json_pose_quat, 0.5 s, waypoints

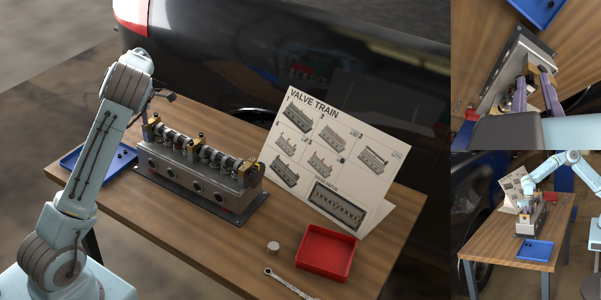R 572 198 193, 1 -1 -100, 67 74 0, 21. Base. Camera -224 -666 1030, 63 44 -64, 57 -82 0
{"arm": {"position": [0.572, 0.198, 0.193], "rotation": [0.005, 0.361, 0.932, -0.004], "gripper": 0.021}, "base": [0.000, 0.000, 0.000]}

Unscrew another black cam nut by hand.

{"arm": {"position": [0.567, 0.203, 0.193], "rotation": [0.006, 0.694, 0.720, 0.000]}}
